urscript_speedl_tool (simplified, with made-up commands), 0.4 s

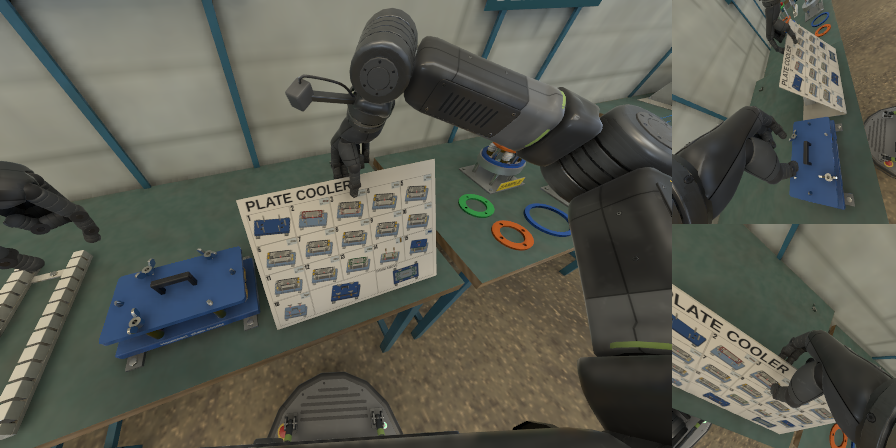R 25 281 355, 9 96 -26, -32 27 91, 36, tips 14 21 124, 23 72 125, 6 72 125, -10 40 65, -21 40 58. L -338 225 162, 0 100 0, -68 0 -73, 25, tips 15 -19 125, 15 -75 126, 6 -43 74, -10 -40 66, -22 -39 59. Base. Head -3 46. Camera 537, 0 75 67, 100 0 0

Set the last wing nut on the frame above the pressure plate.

right: speedl(in_tool([0.000, -0.003, -0.075, 0.00, 0.00, 0.00]), a=5)
right: rq_move(160)
right: set_thumb([0.000, 0.000, 0.000])
right: set_index([0.000, 0.000, 0.000])
right: set_middle([0.000, 0.000, 0.000])
right: set_ring([0.000, 0.000, 0.000])
right: set_little([-0.002, 0.000, 0.003])
left: speedl(in_tool([0.000, 0.000, 0.000, 0.00, 0.00, 0.00]), a=5)
left: rq_move(189)
left: set_thumb([0.000, 0.000, 0.000])
left: set_index([0.000, 0.000, 0.000])
left: set_middle([0.000, 0.000, 0.000])
left: set_ring([0.000, 0.000, 0.000])
left: set_little([0.000, 0.000, 0.000])
set_base([0.000, 0.000, 0.000])
set_head([0.00, 0.00])
